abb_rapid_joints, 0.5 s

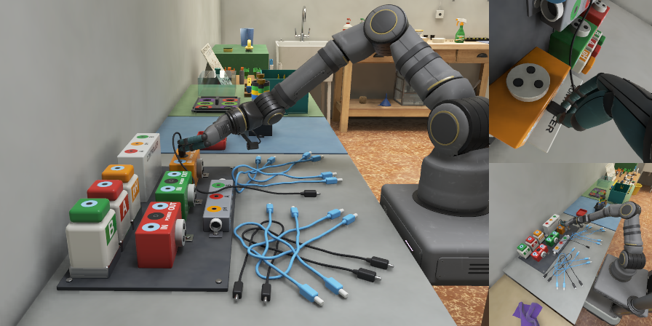R joints 63 46 41 99 -91 -36 -38, 619 -157 101, 91 -24 -34, 26 96 2, 7, tips 13 27 105, 18 48 106, 3 45 105. Torso joints 518. Base. Camera 476 863 415, 0 -94 -33, -100 -1 0
MoveAbsJ [63.0,45.6,41.0,99.3,-90.8,-35.6,-37.7], vmax, fine, tool0;
g_MoveTo 6.9;
Set_thumb [13.0,27.2,104.9];
Set_index [17.8,48.3,105.8];
Set_middle [2.5,45.1,105.3];
Set_torso [518.3];
Set_base [0.0,0.0,0.0];

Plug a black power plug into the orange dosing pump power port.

MoveAbsJ [63.0,45.5,41.0,99.2,-90.8,-35.6,-37.7], vmax, fine, tool0;
g_MoveTo 18.9;
Set_thumb [12.5,21.9,105.0];
Set_index [17.8,56.6,105.7];
Set_middle [3.0,56.5,105.4];
